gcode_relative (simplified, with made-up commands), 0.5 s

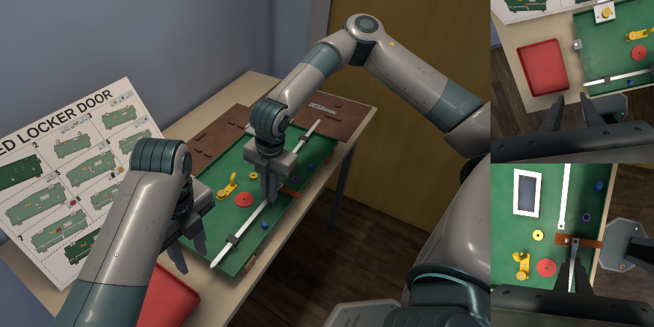R 504 40 31, 0 -1 -100, -100 -9 0, 11. L 477 333 128, 0 0 -100, 0 -100 0, 40. Camera 166 491 686, 50 -53 -69, -76 -65 -5

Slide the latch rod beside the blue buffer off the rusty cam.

T1 G91 G1 X-0.5 Y8.3 Z5.5 A-1.8 B0.0 C0.0 S0.2
